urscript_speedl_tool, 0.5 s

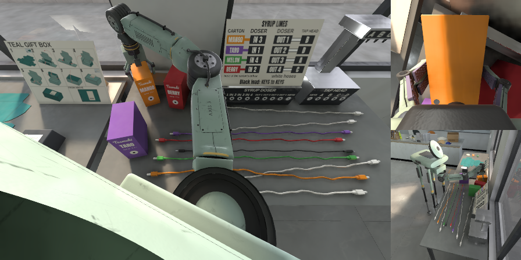R -273 410 608, -7 99 16, 92 0 40, 105. Base. Head 24 57. Camera 548, 0 84 55, 100 0 0

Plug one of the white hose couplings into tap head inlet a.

speedl(in_tool([0.020, 0.012, -0.099, -0.01, 0.00, 0.01]), a=5)
rq_move(32)
set_base([0.000, 0.000, 0.000])
set_head([0.00, 0.00])
